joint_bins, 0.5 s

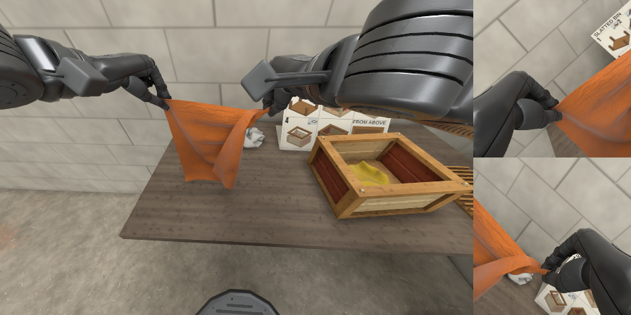R joints 114 35 -66 126 56 -92 71, 474 -50 312, 46 12 -88, 85 23 48, 0, tips 14 36 126, 23 48 125, 9 51 127, -10 43 56, -22 41 51. L joints 106 62 -57 127 69 -73 48, 486 181 312, 45 -17 -88, -82 30 -48, 0, tips 16 -42 126, 24 -51 126, 4 -46 125, -10 -43 56, -22 -42 51. Torso joints 184. Base. Head 3 35. Camera 161 5 469, 71 4 -70, 5 -100 -1

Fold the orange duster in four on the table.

101 143 139 124 135 159 133 0 128 128 128 128 128 128 128 128 128 128 128 128 128 128 128 140 113 126 103 149 123 75 0 128 128 128 128 128 128 128 128 128 128 128 128 128 128 128 128 128 128 128 128 128
